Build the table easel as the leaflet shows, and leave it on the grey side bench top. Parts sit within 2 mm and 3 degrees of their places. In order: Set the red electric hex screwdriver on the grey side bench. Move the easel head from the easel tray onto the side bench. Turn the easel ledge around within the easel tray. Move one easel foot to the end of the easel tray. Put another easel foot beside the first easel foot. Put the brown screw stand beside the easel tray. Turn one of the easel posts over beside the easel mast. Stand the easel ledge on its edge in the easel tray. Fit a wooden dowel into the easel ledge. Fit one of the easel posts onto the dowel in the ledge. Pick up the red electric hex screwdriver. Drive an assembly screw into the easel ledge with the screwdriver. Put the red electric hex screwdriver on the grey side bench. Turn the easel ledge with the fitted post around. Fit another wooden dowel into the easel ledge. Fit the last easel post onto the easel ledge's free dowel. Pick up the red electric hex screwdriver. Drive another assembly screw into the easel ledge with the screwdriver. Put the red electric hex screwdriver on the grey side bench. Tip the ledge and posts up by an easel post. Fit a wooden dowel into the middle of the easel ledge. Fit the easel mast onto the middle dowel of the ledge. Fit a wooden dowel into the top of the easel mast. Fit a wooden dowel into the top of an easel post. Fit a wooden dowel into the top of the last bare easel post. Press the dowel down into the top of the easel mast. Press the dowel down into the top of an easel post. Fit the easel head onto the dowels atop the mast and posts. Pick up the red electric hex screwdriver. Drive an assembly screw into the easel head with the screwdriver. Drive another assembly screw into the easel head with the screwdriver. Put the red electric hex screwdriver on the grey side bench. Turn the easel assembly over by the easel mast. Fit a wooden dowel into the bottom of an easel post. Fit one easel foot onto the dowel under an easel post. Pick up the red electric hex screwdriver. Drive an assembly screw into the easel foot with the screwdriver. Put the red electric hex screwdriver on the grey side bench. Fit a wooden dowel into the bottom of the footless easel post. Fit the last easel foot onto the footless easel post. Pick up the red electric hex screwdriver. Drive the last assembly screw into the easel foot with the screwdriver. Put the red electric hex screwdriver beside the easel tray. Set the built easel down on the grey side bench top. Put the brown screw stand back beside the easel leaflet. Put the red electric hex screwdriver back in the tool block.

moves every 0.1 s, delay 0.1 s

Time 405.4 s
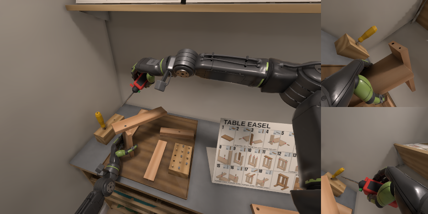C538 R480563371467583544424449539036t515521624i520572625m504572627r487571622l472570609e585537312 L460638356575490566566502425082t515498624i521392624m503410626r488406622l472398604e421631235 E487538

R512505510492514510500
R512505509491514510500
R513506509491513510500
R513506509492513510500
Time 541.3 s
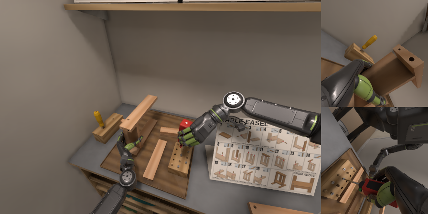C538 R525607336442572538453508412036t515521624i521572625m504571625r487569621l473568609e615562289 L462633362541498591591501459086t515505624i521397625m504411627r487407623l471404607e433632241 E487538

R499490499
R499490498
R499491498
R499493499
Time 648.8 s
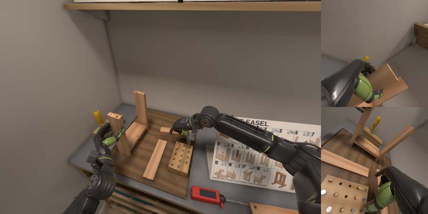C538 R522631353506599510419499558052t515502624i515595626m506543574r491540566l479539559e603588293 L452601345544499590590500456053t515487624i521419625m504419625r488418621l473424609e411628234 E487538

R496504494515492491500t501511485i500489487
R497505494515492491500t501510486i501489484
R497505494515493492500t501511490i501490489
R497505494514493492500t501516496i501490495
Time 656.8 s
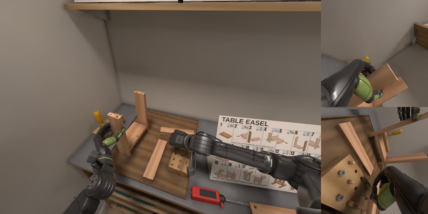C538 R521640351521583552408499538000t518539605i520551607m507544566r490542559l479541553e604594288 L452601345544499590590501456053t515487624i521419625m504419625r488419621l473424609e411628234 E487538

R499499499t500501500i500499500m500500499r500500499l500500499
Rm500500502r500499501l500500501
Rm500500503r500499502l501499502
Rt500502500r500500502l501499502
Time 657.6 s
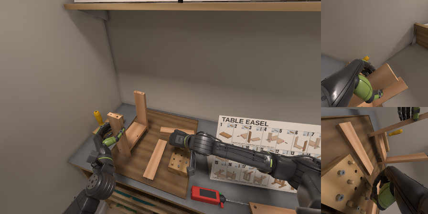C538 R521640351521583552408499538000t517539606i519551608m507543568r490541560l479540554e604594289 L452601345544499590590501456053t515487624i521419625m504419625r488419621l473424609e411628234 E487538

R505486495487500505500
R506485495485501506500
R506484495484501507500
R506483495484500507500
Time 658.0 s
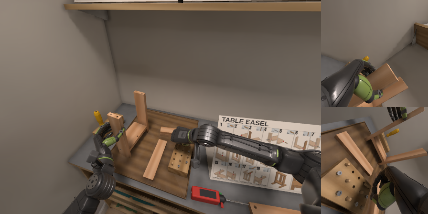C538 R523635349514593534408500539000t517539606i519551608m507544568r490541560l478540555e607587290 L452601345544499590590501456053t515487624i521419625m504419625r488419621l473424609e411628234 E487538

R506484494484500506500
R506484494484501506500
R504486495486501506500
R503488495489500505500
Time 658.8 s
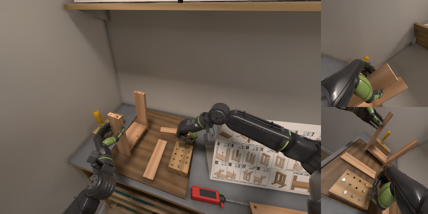C538 R526625344500600501408500539000t517539606i519551608m507544568r490541560l478540555e609581291 L452601345544499590590501456053t515487624i521419625m504419625r488419621l473424609e411628234 E487538

hold
R500499499
hold
Rt501498504i499504506m499500504
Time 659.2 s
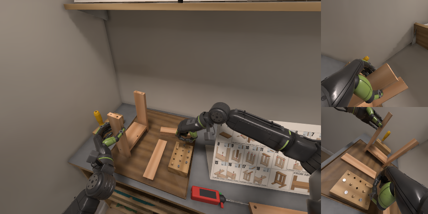C538 R526625344500600500408500539000t517539606i519551608m507544568r490541560l478540555e609581291 L452601345544499590590501456053t515487624i521419625m504419625r488419621l473424609e411628234 E487538

Rt501484515i497520516m499500521r500500501
Rt497466518i499537518m498523548r500500502l500500502
Rt497457511i504540509m498548550r500499505
Rt500467502i504530500m500553530l500500503
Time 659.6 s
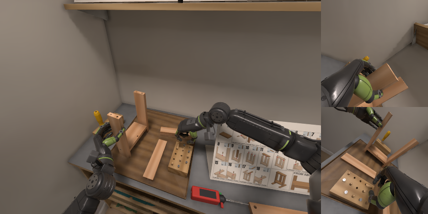C538 R526625344500600500408500539039t516514624i517581627m505554608r490541562l478540556e609581291 L452601345544499590590501456053t515487624i521419625m504419625r488419621l473424609e411628234 E487538

Rt500483498i505514498m502534508r500499503
Rt499493498i503506499m502518500
R499499499t499497499i502504499m501511500
Ri501503499l501499501 Lt504448480r501508500
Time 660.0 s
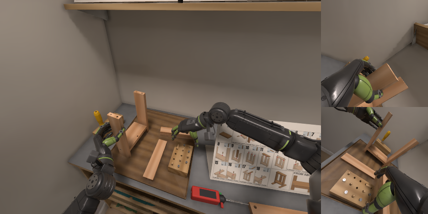C538 R526625344500600500408500539096t515489623i523603625m506602625r490540566l478540558e609581291 L452601345544499590590501456053t515487624i521419625m504419625r488419621l473424609e411628234 E487538

R499500499t500515502i501489501m500488500
R500504499t500518502i500486501m500489500
R500507499t500515501i500487500m500489500l500500501
R499508499t500510500i500490500m500488500
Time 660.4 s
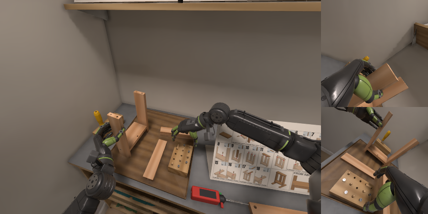C538 R526627344500600500408500539075t515503625i523592626m506595626r490540566l479539559e609582291 L452601345543499590590501457053t515487624i521419625m504419625r488418622l473424609e411628234 E487538

R499508499t500512500i500489500m500488500
R499508499t500513500i500489500m500488500
R500508499t500510500i500489500m500488500
R500508499t500509500i500488500m500488500
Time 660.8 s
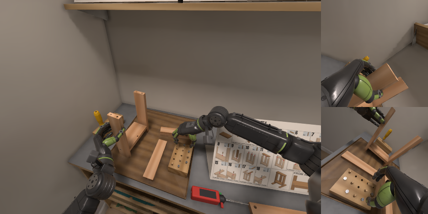C538 R526631344500600500408500539047t515517625i524578626m506580626r490540566l479539560e608583290 L452601345543499590590501457053t515487624i521419625m504419625r488418622l473424609e411628234 E487538

R499507499t500509500i500487500m500487500
R499504499t500510500i500489500m500488500
R500502499t500505500m500494500
Rt500505499m500496499
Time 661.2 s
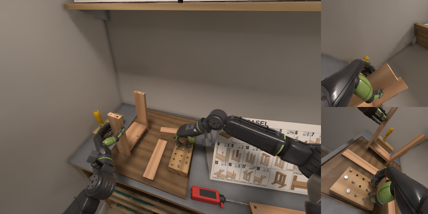C538 R526634344500600500408500539020t515528625i524563626m506564626r490540566l479539560e608584290 L452601345543499590590501457053t515487624i521419625m504419625r488418622l473424609e411628234 E487538

Ri500497499m500497499l500500499
Ri500499500m500499500l500499500
R499499498t500502500i500498500m500499500
Rt500506499i500497499m500497499r500501498l501500498
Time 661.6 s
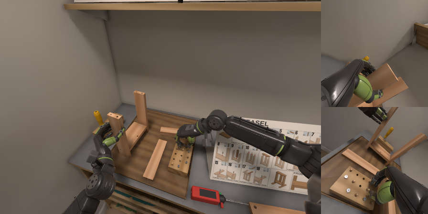C538 R526634344500600500408500539014t515532624i524561625m506561625r490540566l478539560e608584290 L452601345543499590590501457053t515487624i521419625m504419625r488418622l473424609e411628234 E487538

Rt499500500i500501500m500501500r500501500l501500500
Rm500501500r500500501
Rt500497501l500500501
R500501499
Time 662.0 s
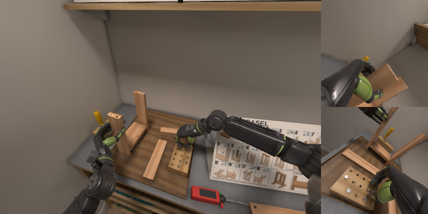C538 R526634344500600500408500539013t515533624i524561625m506561625r490540566l479539560e608584290 L452601345543499590590501457053t515487624i521419625m504419625r488418622l473424609e411628234 E487538

R501508499
R501513499
R500513499
R499510499
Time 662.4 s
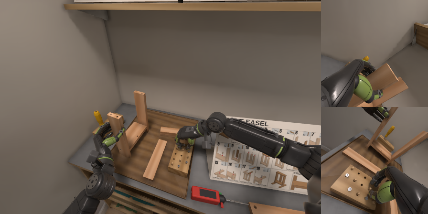C538 R527638344500600500408500539014t515532625i524561626m506561625r490540566l479539560e608586289 L452601345543499590590501457053t515487624i521419625m504419625r488418622l473424609e411628234 E487538

R499507499
R500503499
R500500499
hold
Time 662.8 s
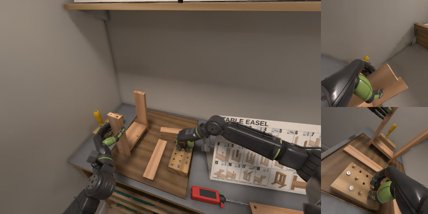C538 R527641344500600500408500539014t515532625i524561626m506561625r490540566l479539560e608587289 L452601345543499590590501457053t515487624i521419625m504419625r488418622l473424609e411628234 E487538

Rt500506500i500495500m500496500
hold
Rt500506500i500494500m500496501
Rt500505500i500494500m500496500
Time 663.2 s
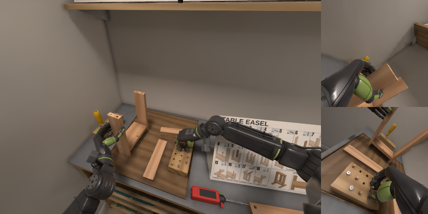C538 R527641344500600500408500539005t515537625i524557626m506558625r490540566l479539560e608587289 L452601345543499590590501457053t515487624i521419625m504419625r488418622l473424609e411628234 E487538

Rt500505500i500494500m500495500
R499499499t500502500m500494500
Rt500506498i499497499m500498499r500500499
Rt500509497i499497498m500498498r500500497l500500497
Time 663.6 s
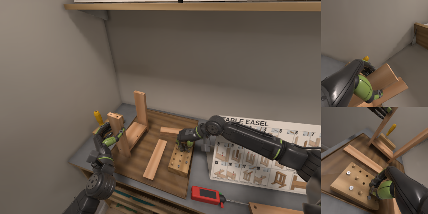C538 R527641344500600500408500539000t515539625i524552626m506553626r490540566l479539560e608587289 L452601345543499590590501457053t515487624i521419625m504419625r488418622l473424609e411628234 E487538

Rl501500497
Rt501509497i499495498m500496498r500500497
Rt501509497r500500497l501501497
Rr500500497
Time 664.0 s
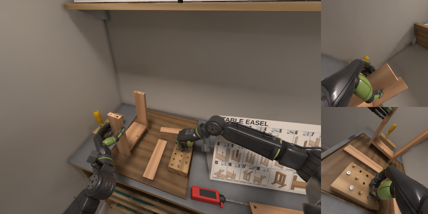C538 R527641344500600500408500539000t515541624i524551625m506554625r490540563l479539557e607587289 L452601345543499590590501457053t515487624i521419625m504419625r488418622l473424609e411628234 E487538

hold
Rr500501497l500500498
hold
hold
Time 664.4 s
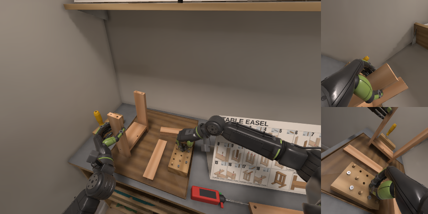C538 R527641344500600500408500539000t515542624i524549625m506554625r491541559l479540553e607587289 L452601345543499590590501457053t515487624i521419625m504419625r488418622l473424609e411628234 E487538

Rr499501499l500501499
hold
hold
Rt500505499i500499500r500501499
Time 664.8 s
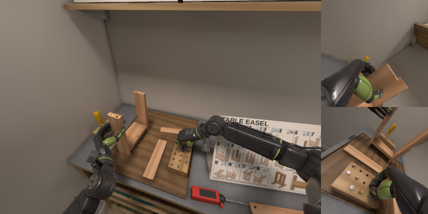C538 R527641344500600500408500539000t515544624i523548624m506552625r490541558l479541552e607587289 L452601345543499590590501457053t515487624i521419625m504419625r488418622l473424609e411628234 E487538

Rt501502499i500501500m500500499r500501501l500500501
Rt500496500i500506500m500504500r500500503l501499504
Rt500490501i501510501m500508501r500499503l500499503
Rt500489501i501511501m500508501r500498506l500499505
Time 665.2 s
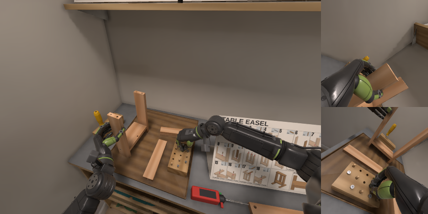C538 R527641344500600500408500539000t515543623i523551624m506554624r490542560l479540555e607587289 L452601345543499590590501457053t515487624i521419625m504419625r488418622l473424609e411628234 E487538

Ri500509501m500506501r500499505l500499504
Rt500494501i499507501m500505502r500499504
Rt499494501i499505501r500500502
Rt499494501
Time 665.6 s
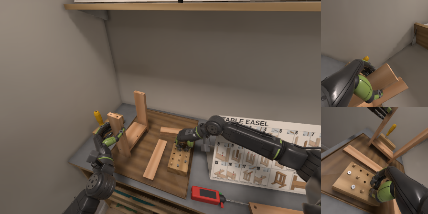C538 R526641344500600500408500539010t516537624i524562626m506561626r490540565l478539559e608587289 L452601345543499590590501457053t515487624i521419625m504419625r488419622l473424609e411628234 E487538

Rt499494501i500498500m500499500
Rt499494501m500498499
Rt499494501
hold
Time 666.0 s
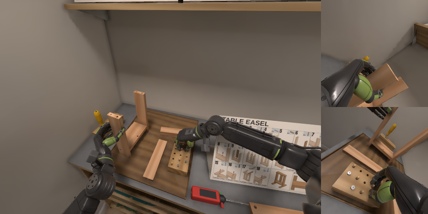C538 R526641344500600500408500539012t515534624i523561626m506561626r490540566l478539559e608587289 L452601345544499590590500456053t515487624i521419625m504419625r488419622l473424609e411628234 E487538

Ri500499500
hold
R502500498t499495502
R503500498t500501501i500494500m500495500
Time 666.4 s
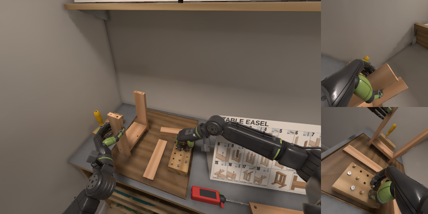C538 R527641344500600500408500539012t515533624i523560626m506560625r490540566l478539559e608587289 L452601345543499590590500457053t515487624i521419625m504419625r488419622l473424609e411628234 E487538

Rt500504500
Rt500506500i500493500m500495500
Rt500506500i500494499
Rt500505500i500498499m500500499
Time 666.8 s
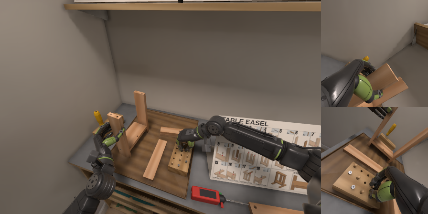C538 R527641344500600500408500539002t515538625i524555626m506556626r490540566l478539559e608587289 L452601345543499590590501457053t515487624i521419625m504419625r488418622l473424609e411628234 E487538

Rt500502499i500496499m500498499
Rt500504498i499495499m500497499r500500498l501500499
Rr500500497l501501498
hold
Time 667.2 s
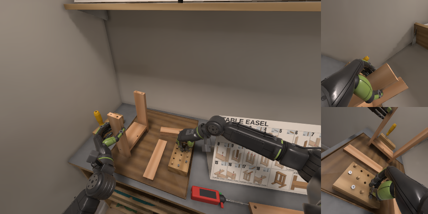C538 R527642344500600500408500539000t515540624i524551626m506555625r490540565l479539559e608587289 L452601345543499590590501457053t515487624i521419625m504419625r488418622l473424609e411628234 E487538

Rm500497499r500501498l500501498
Rr500501498
hold
hold
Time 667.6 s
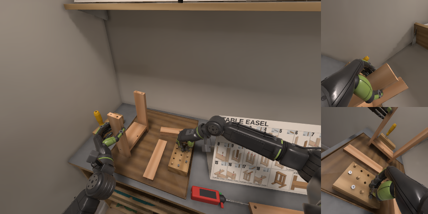C538 R527642344500600500408500539000t515540624i524550626m506555625r490541562l479540556e608587289 L452601345543499590590501457053t515487624i521419625m504419625r488418622l473424609e411628234 E487538

hold
hold
hold
R500496498
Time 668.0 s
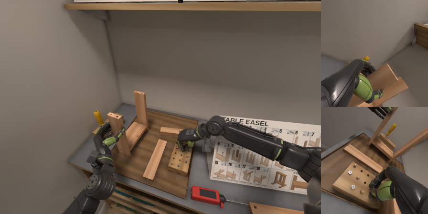C538 R527642344500600500408500539000t515540624i524550626m506555625r490541562l479540556e608587289 L452601345543499590590501457053t515487624i521419625m504419625r488418622l473424609e411628234 E487538

R500494498
R499494499
R499495499
R499496499
